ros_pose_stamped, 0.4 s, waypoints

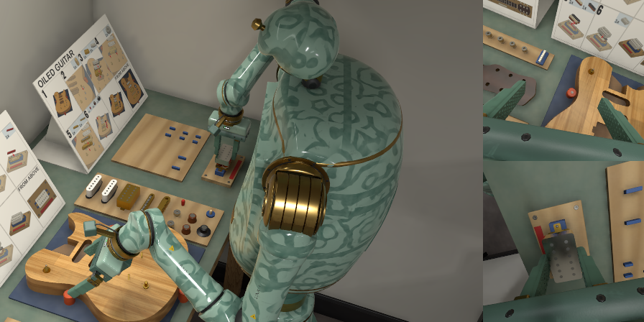R 201 -409 59, 0 0 -100, 98 -20 0, 41. L 446 181 156, 65 0 -76, 0 -100 -1, 110. Base. Camera 125 1158 1341, 1 -77 -64, -99 -11 11
right_pose: {position: {x: 0.2013, y: -0.4091, z: 0.0587}, orientation: {x: 0.774, y: 0.634, z: -0.001, w: 0.002}}
right_gripper: {position: 0.0408}
left_pose: {position: {x: 0.4455, y: 0.1808, z: 0.1559}, orientation: {x: -0.938, y: 0.003, z: -0.347, w: 0.003}}
left_gripper: {position: 0.1100}
base: {forward: 0.0000, left: 0.0000, turn_left: 0.000}

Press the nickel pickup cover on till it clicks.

right_pose: {position: {x: 0.2019, y: -0.4100, z: 0.0577}, orientation: {x: 0.773, y: 0.634, z: -0.012, w: -0.011}}
right_gripper: {position: 0.0309}
left_pose: {position: {x: 0.4457, y: 0.1809, z: 0.1558}, orientation: {x: -0.938, y: 0.003, z: -0.347, w: 0.003}}
base: {forward: 0.0000, left: 0.0001, turn_left: 0.000}
